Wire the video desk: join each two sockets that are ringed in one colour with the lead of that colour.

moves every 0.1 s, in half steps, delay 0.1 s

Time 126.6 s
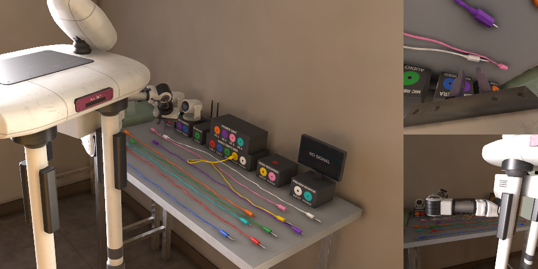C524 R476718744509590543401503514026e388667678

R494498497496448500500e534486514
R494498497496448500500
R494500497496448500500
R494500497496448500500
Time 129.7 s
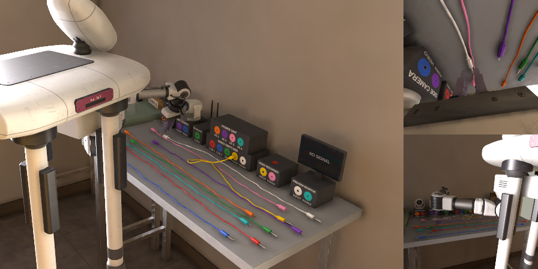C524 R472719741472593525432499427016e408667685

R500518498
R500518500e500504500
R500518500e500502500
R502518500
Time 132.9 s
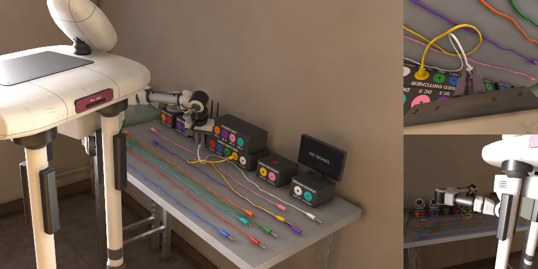C524 R514709686509592537403500524012e420660686

R574498403500546500500e570504500
R574500409500548498500e570500496
R571520436500548498500
R567538468500544500500
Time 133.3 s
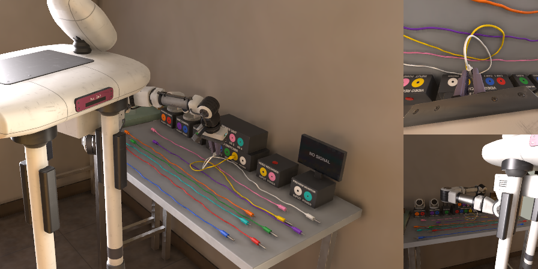C524 R530708665521593531417500556012e435660686

R557546502498534500500
R543542521498524498500
R531524525500514498500
R522510520
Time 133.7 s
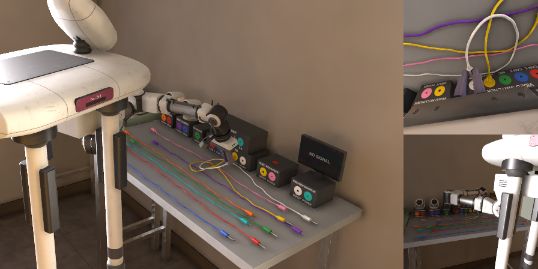C524 R542717663529593524435500576012e442666686

R513502511
R507500505e502494500
hold
hold
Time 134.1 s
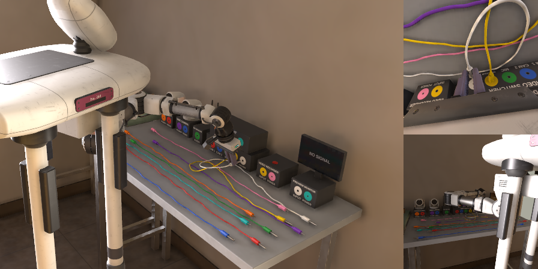C524 R545718666530593524437500578012e443667685

hold
hold
hold
hold
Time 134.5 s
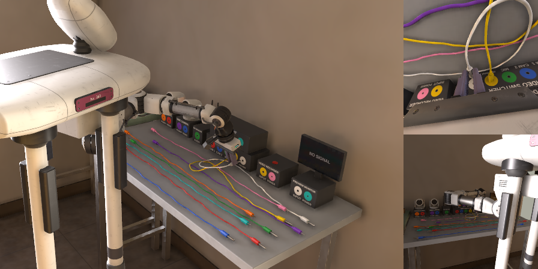C524 R545718666530593524437500577012e443666685

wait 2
R504500502
R509500505
R511502505
R509502507
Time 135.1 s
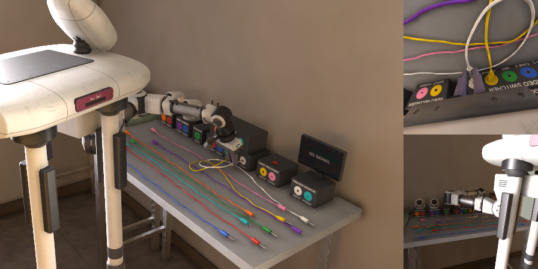C524 R547718666529593524437500577012e444666685

R509500507
R509498507
R509500507
R509500507
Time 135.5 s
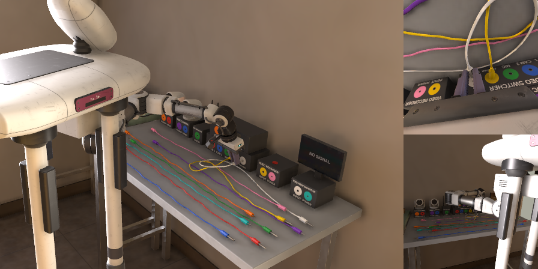C524 R549718668529593524437500577012e445667685

R509500507
R509500509
R511500511
R513500511
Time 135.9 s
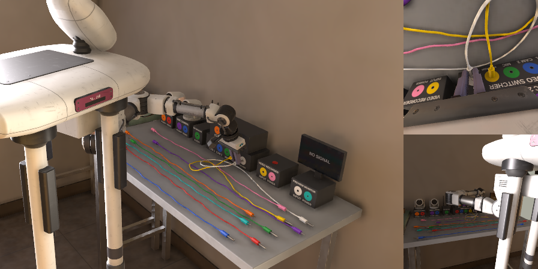C524 R550718669529593523437500578012e447667685

R511500511
R513500511
R516502514
R518502516
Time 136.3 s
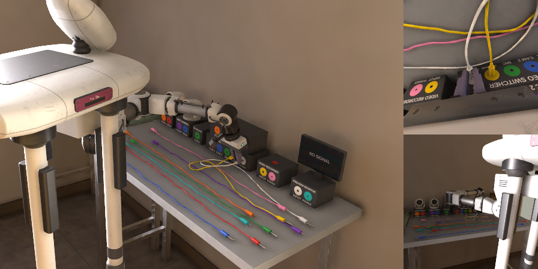C524 R551718670528593523437500577012e448667685

R520502518
R518502516
R518500514
R516500514e508494501
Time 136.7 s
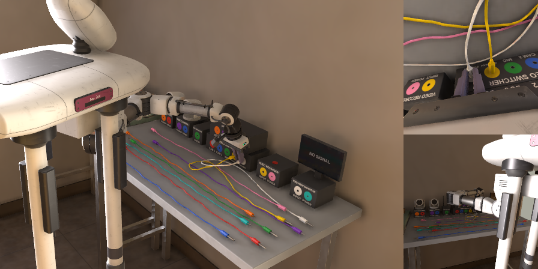C524 R553718671528593523437500577012e449667684

R513500513
R509500509
R507500505
R502500502
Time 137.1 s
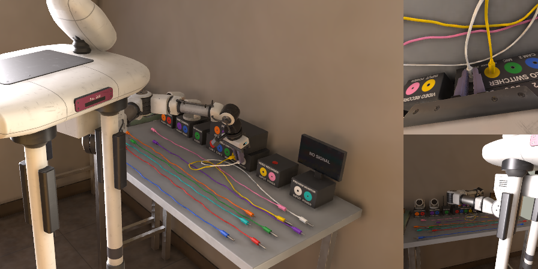C524 R553718671528593523437500577012e450667684

R500500502
hold
hold
R502500502502500498514
hold
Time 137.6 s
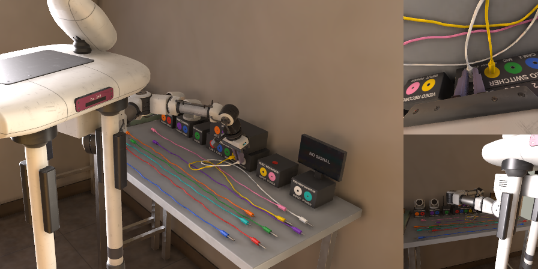C524 R553718671529593523437500577012e449667684

hold
hold
hold
hold
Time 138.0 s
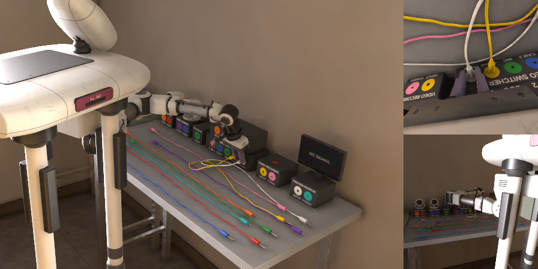C524 R553718672530593524437500577026e449667684

hold
hold
R493484493
R488466485500502500500
R482452466500510500500
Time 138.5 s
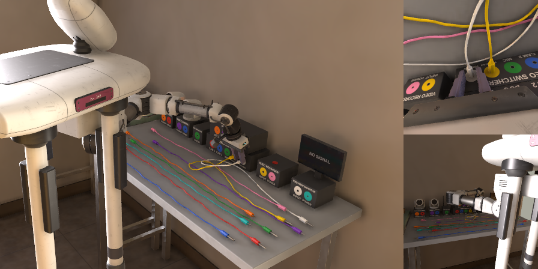C524 R553717671530592524437500577026e448666684

R480450444500520502500e490470501
R485458417500530500500e502476498
R491472398500540500500e510488497
R502486389498544500500e525494493
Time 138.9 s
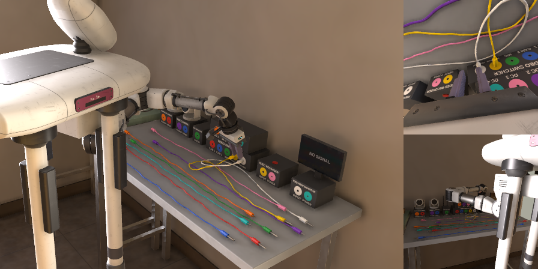C524 R549707659533592520448500585026e447661685

R514494388498544502500
R524500387500544500500
R526504386500544500500
R526504388498542500500e566504475
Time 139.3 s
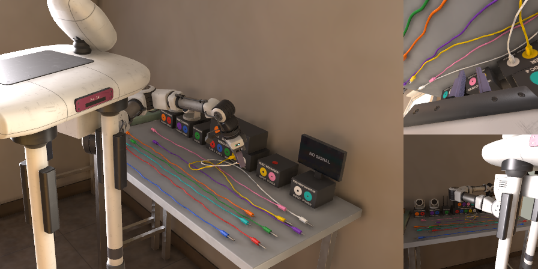C524 R551705635537592508479500598026e455661682

R526504390498542500500e563498473
R526504390500542500500
R526504388500544500500
R526506388498544500500
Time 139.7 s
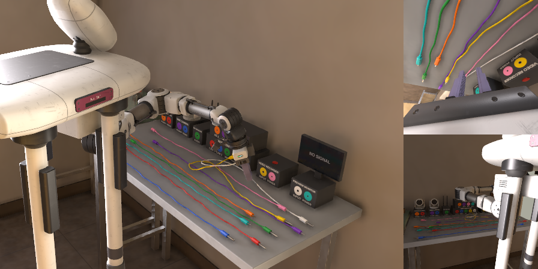C524 R557706610538593496511500599026e470661676

R526506390498542498500
R526506390500542498500e569506448
R524510393500544500500e566506444
R521522403500542500500e557510447
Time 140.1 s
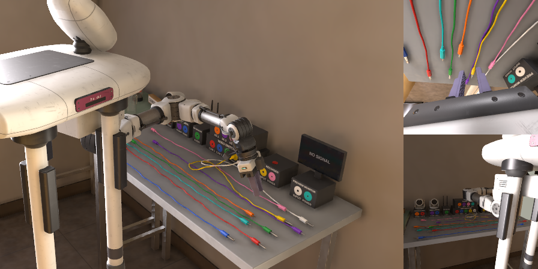C524 R563707586534592484542500591026e485664666

R517532418500538500500
R513534436498530498500
R509536453498524498500
R507530471500516500500
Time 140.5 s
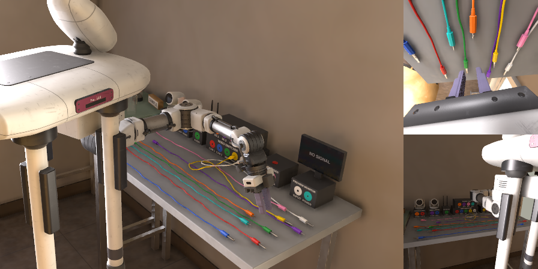C524 R567714567528592474567500574026e497669654

R504520483500510500500
R501510492
hold
R500500500500500500500
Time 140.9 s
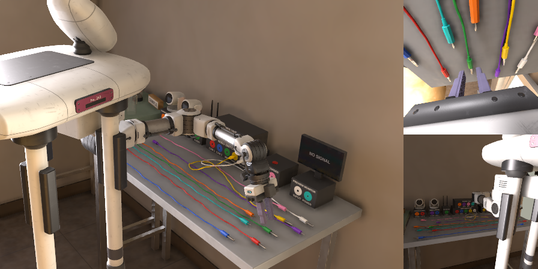C524 R567718563526592472572500569026e498671653

hold
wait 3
R502506500500504500500
R502514500500508500500
R502528500500510500500
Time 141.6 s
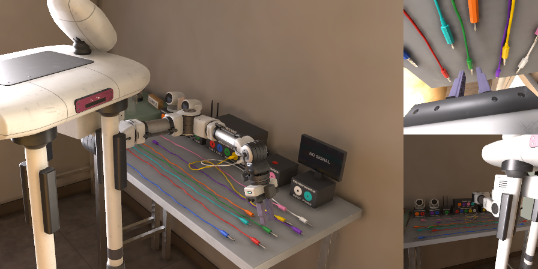C524 R568719563526592472573500568026e498671653

R502536500500510500500
R502530498e500512498
R500518498e500500500
R500508500
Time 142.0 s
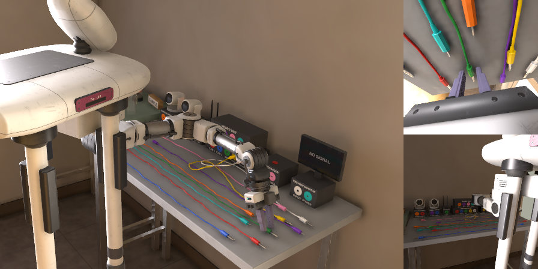C524 R568725563524592470577501564026e498675652

hold
hold
R500500500500500500474
hold
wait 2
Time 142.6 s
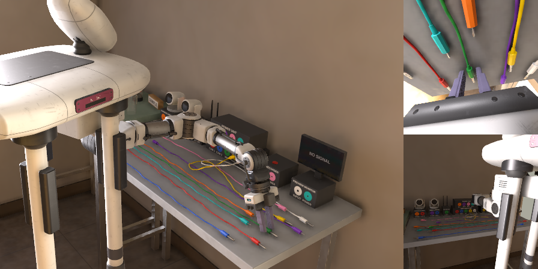C524 R568726563524592470577500564026e498675653

hold
hold
hold
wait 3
R500480502500496500500
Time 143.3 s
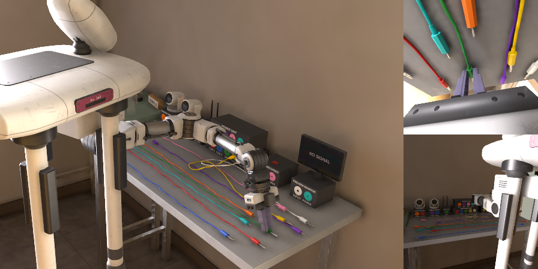C524 R568726563524592470577500564012e498675653

R502460504500488500500
R512438517500480500500
R522426532500474502500
R536426554500470502500e493454509
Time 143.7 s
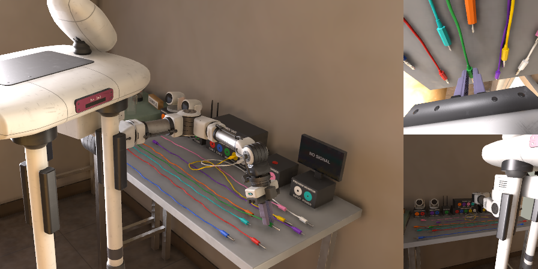C524 R569718565527592473571500570012e498671653

R546432573500468500500e486454516
R544440588500466500500
R533450597500464500500
R506466604502464500500
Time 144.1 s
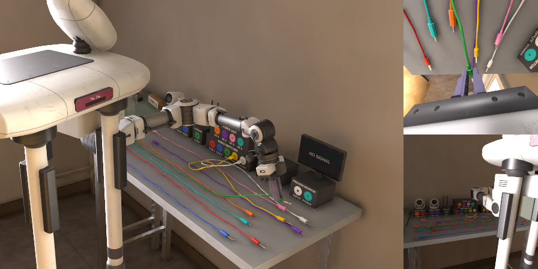C524 R577703579531593479553501585012e496662656

R478484607502464500500e442482555
R453498604500466500500e428488562
R438506597500468500500e420500563
R432510594500468500500e414502560
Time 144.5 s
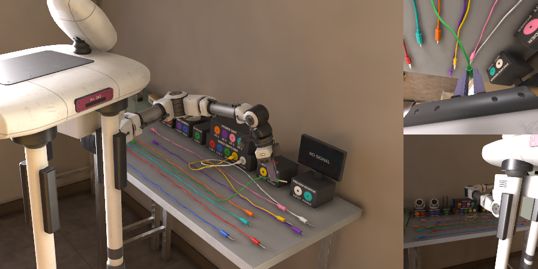C524 R574699602536593488528501596012e484659667

R430512592500468502500e415504552
R430512592500468502500e413504546
R432512592500468502500e412504540
R430512594500470502500e409504534
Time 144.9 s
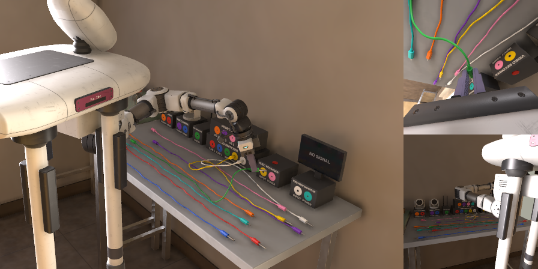C524 R559701623538592497504501600012e465660678

R430512594500470502500e409504528
R432512592502468500500e404506525
R432512592502468500500e409506516
R430512592500470502500e407510512
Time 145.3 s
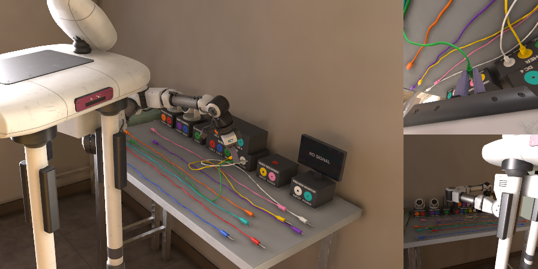C524 R544703643537593506481501598012e444661685

R430512594500470502500e410506506
R434514594500468500500e412506502
R440520593500466500500
R461534585500466502500
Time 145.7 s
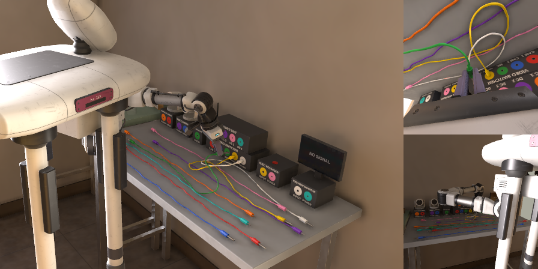C524 R527707666534593516456501590012e420664686

R488550574500468502500
R516550555500476500500
R530540537502484500500e529510505
R529524525502492500500
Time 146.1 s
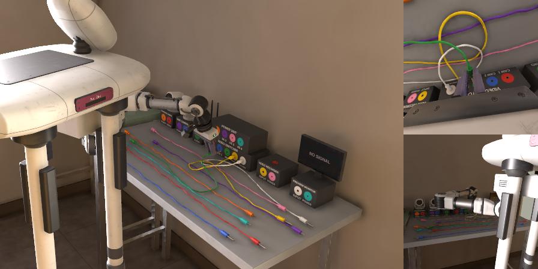C524 R525715680530593522439501579012e419668686

R522508518
R513502511500498500500
R507500505
hold
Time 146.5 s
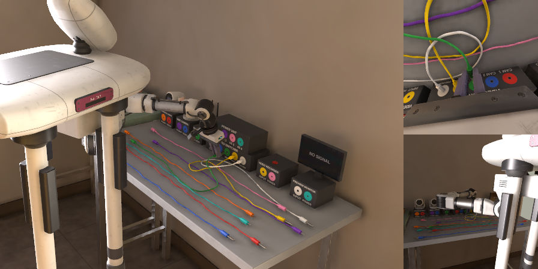C524 R530719684529593523436500577012e424669687

hold
hold
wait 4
R502498502
R506498503
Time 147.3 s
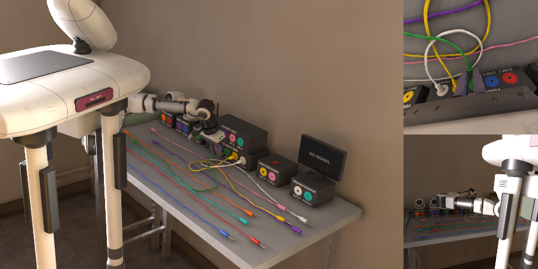C524 R530719684529593524436500577012e424669687

R509498507
R509500507
R509500507
R509500507
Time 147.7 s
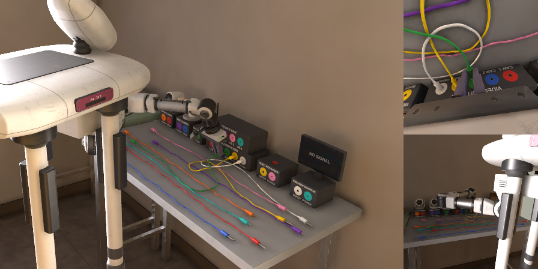C524 R532718685529593524436500577012e426669687

R509500507
R509500507
R509500507
R509500507
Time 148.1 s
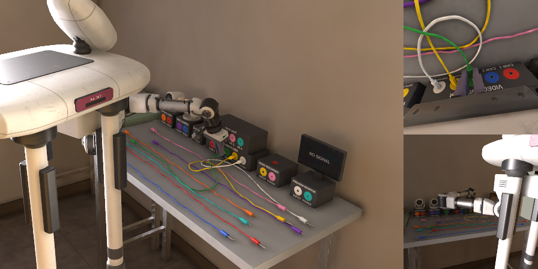C524 R534718687528593524436500577012e427669687

R511500507
R511500509
R511500509
R511500509
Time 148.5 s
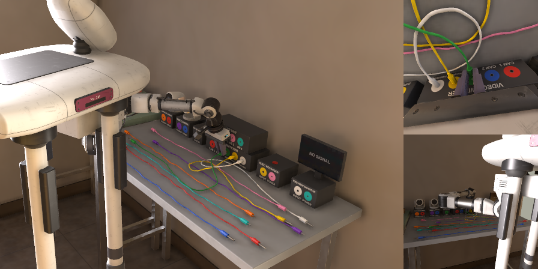C524 R536718688528593523436500576012e429669687

R513500511
R515500512
R515500512
R515500512
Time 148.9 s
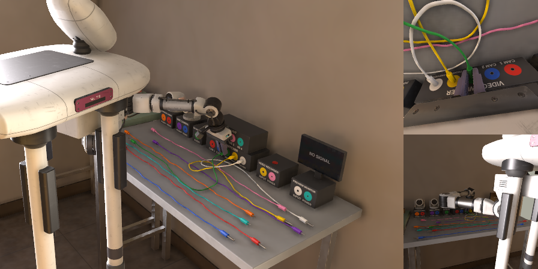C524 R537719690528593523436500577012e430669687

R515500512
R515500512
R518500514
R513500511e498496500
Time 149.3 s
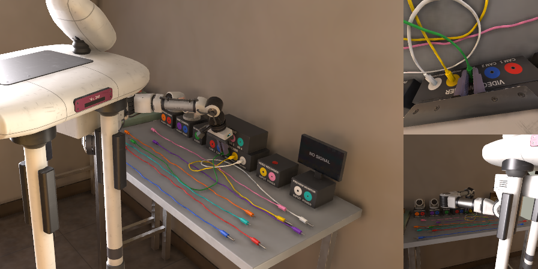C524 R538719690526594522436500577012e432669687

R509498509e496492500
R505498506
R502498502
hold
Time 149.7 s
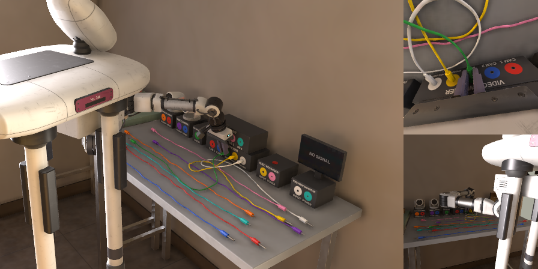C524 R538719690527594523436500577012e432668687

R502498502
hold
hold
R502498502502500498514
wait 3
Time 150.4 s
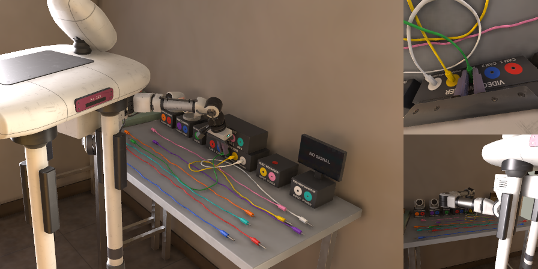C524 R538719690528593523436500577012e431668687

hold
hold
hold
hold
R493482493
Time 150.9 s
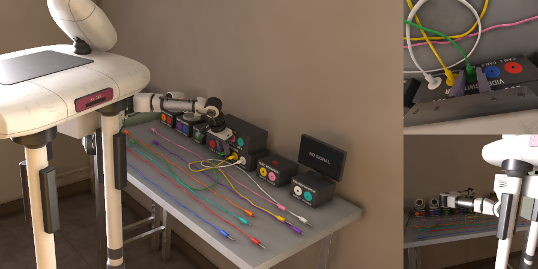C524 R538718690528593524436500577026e431668687

R488464483500502500500
R482450462500510500500
R479448436500518500500e480476500
R484460409500528500500e490476499
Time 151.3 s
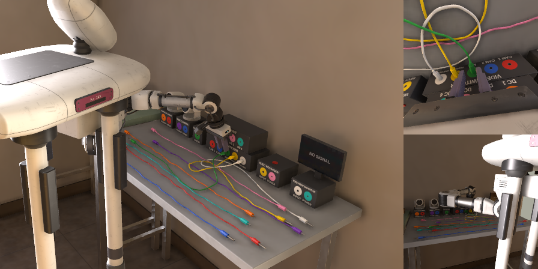C524 R536712686529593523438500579026e429666687

R490474390500534500500e500488500
R503488381498538500500e518498500
R515494380498538500500e540496498
R523500381500538500500e556498496
